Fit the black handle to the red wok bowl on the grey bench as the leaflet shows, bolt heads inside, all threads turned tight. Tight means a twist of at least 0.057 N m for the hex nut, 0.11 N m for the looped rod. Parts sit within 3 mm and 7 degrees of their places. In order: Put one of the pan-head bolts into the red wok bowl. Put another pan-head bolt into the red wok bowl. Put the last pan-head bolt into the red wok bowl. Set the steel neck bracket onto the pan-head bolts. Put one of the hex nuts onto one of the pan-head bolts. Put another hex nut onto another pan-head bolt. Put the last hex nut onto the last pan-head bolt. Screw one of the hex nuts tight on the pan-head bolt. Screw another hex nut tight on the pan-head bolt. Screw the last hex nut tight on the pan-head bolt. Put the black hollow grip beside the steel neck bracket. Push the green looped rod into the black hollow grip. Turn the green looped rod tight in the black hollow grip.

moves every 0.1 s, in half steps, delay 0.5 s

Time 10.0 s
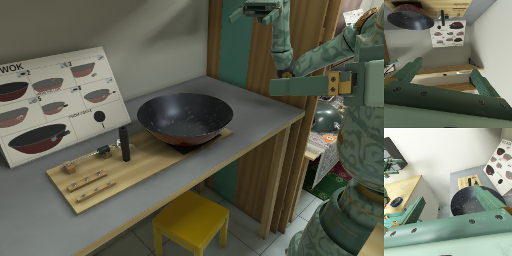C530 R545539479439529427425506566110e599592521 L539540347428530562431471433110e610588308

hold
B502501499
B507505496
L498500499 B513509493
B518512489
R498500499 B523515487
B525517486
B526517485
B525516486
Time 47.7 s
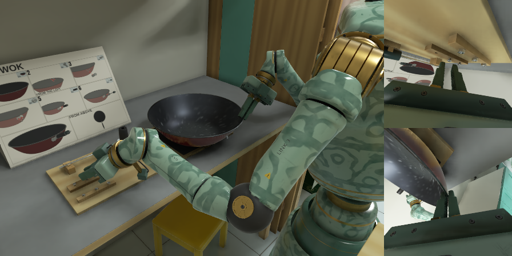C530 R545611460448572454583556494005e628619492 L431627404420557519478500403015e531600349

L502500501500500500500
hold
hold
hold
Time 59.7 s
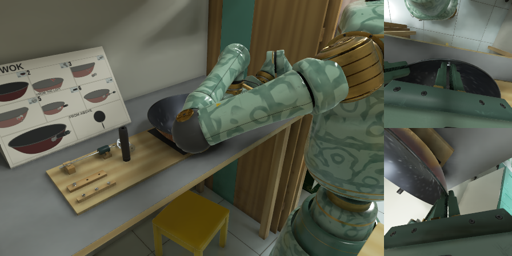C530 R545611460448571453582556494005e628619491 L533613443501600498424500435008e504576379

L502496496
L502498496
L499500497
hold
L498500499
L498502499500500500500
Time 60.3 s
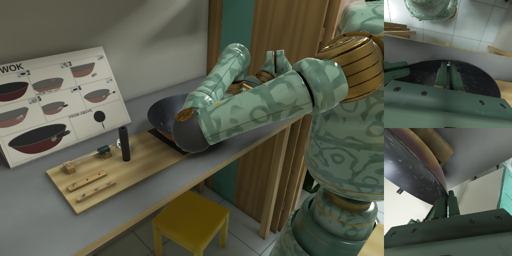C530 R545611460448571453582556494005e628619491 L533613443501600498424499435008e504576380

L500502500
hold
L502500501501502498500
hold
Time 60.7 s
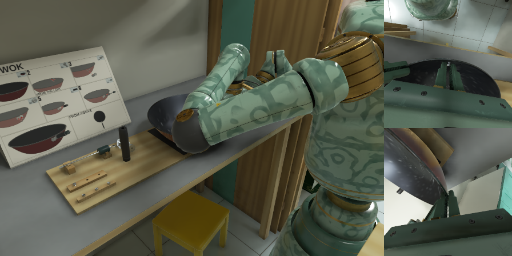C530 R545611460448571453582556494005e628619491 L533613443501600498424500435008e504576379

L500502500
L500504500
L499504502
L501504503
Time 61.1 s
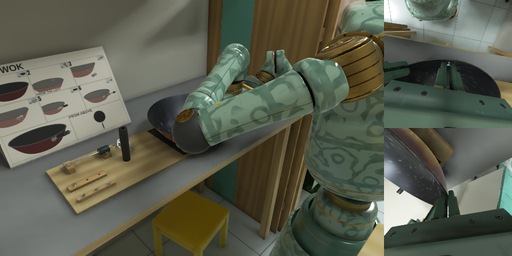C530 R545611460448571453582556494005e628619491 L533613443502600498424500435008e504576379

L502502501
L502500501
L500498500
L499494502
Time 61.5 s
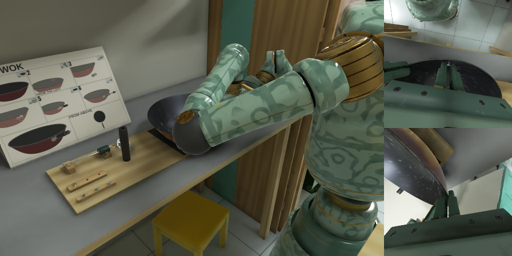C530 R545611460448571453582556494005e628619491 L533613443503600499423501436008e505577379

hold
hold
hold
L501498498
L501500498
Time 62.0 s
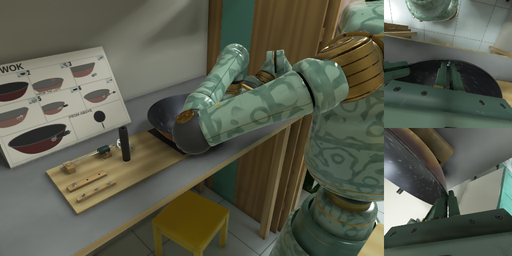C530 R545611460448571453582556494005e628619491 L533613443502600499423501436008e504576379

hold
L501500498
L501500498
hold
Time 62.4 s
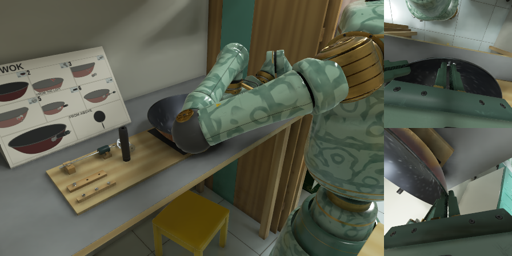C530 R545611460448571453582556494005e628619491 L533613443502600499423501436008e504576379

L501500498
L501500498499500502500
hold
L503500499
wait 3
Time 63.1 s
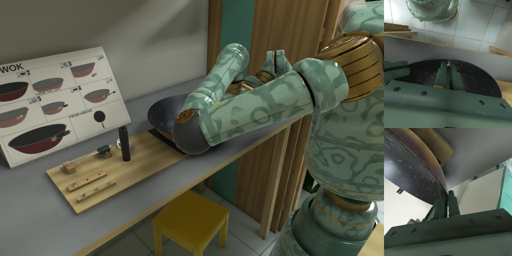C530 R545611460448571453582556494005e628619491 L533613443502600499423501436008e504576379

hold
L501500498
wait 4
L502500501
L504500502
hold
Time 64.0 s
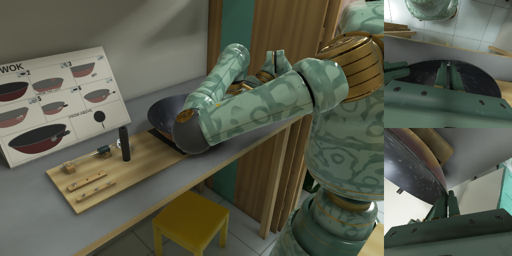C530 R545611460448571453582556494005e628619491 L533613443502600499423500436008e504576379

L506498501500498500500
L506498501
hold
L503498499
L503500499500500500500
L501500498
L498498499
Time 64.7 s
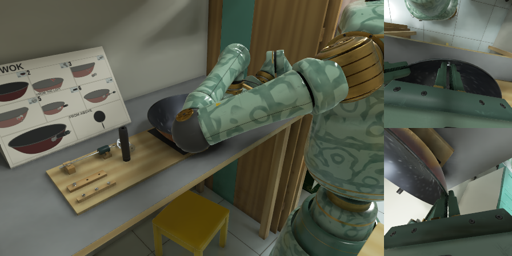C530 R545611460448571453582556494005e628619492 L533613443501600498424500435008e504576380

L495498502497498501500
L496498500
hold
L501500498
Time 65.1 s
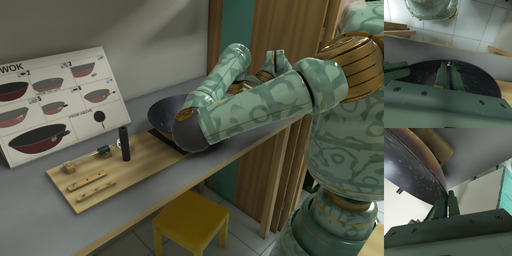C530 R545611460448572453583556494005e628618492 L533613443500600498424499435008e504576380

hold
L501500498
hold
L501500498
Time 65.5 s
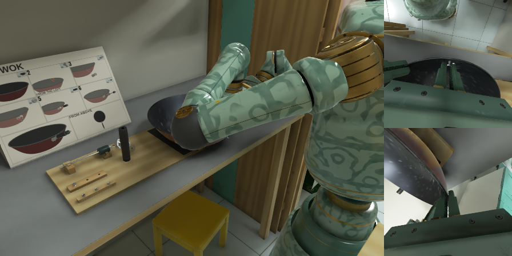C530 R545611460448572454582556494005e628619491 L533613443500600497424498435008e504575380

hold
L501500498
L501502498501502498500
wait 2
L502500501
L501498498
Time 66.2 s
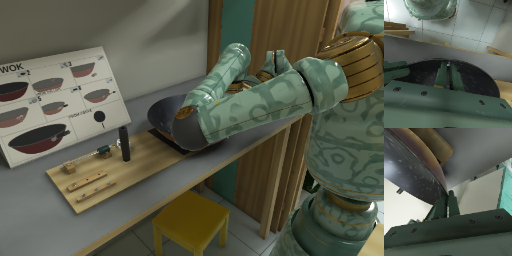C530 R545611460448572454582556494005e628619491 L533613443500600497424498435008e504575380

hold
L502498496
L503496495
L502494496
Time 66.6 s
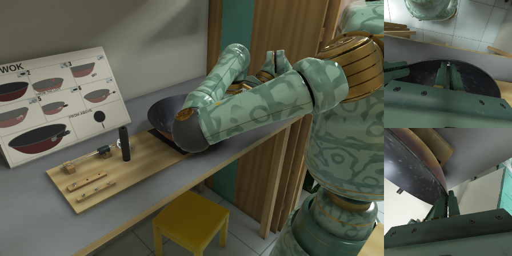C530 R545611460448572454582556494005e628619491 L533613443501600498424499435008e504576379

L501494498
L499496502
L497498505
L498498504
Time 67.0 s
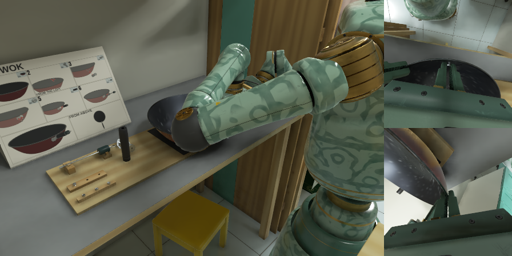C530 R545611460448571453582556494005e628619491 L533613443501600498424499435008e504575379

L499500502502500501500
L500500500
L501500498
hold
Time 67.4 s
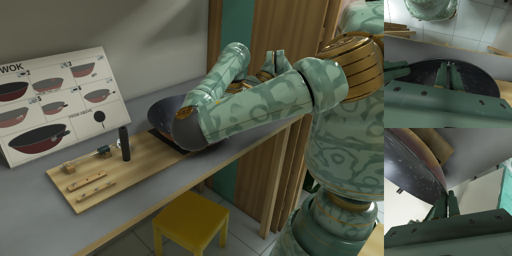C530 R545611460448571453582556494005e628619491 L533612443501600498424499435008e504575379

L503502499
hold
hold
L501500498
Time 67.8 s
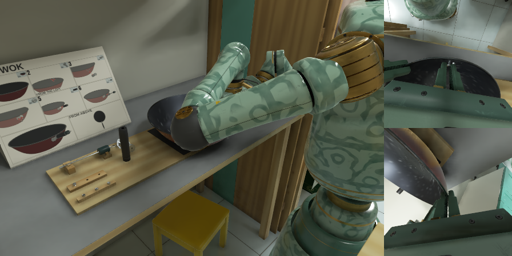C530 R545611460448571453582556494005e628619491 L533612443501600498424499435008e504575380

hold
hold
hold
L501500498
hold
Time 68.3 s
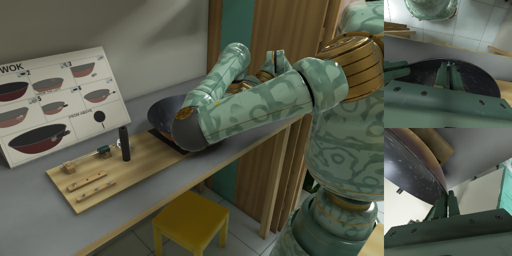C530 R545611460448571453582556494005e628619491 L533613443501600498424499435008e504575379

L503500499
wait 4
L501500498
hold
hold
L500500500
hold
hold
L501500498
L499500497
L497500496
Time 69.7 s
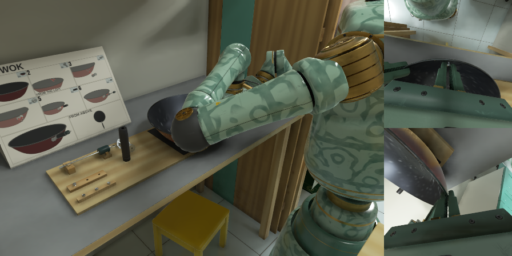C530 R545611460448571453582556494005e628619491 L533613442501600498424499435008e504575379

L497500494
L496500495
hold
L498502499500502500500
L500502500501504498500
L502502501
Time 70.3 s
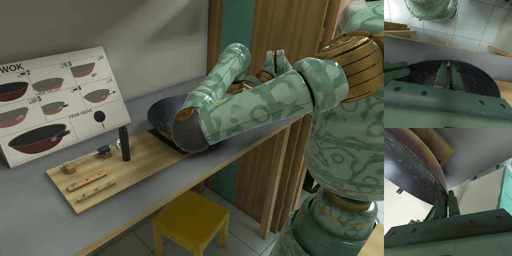C530 R545611460448571453582556494005e628619491 L533613442501600499424500435008e504575379

L504500502501502498500
hold
hold
hold
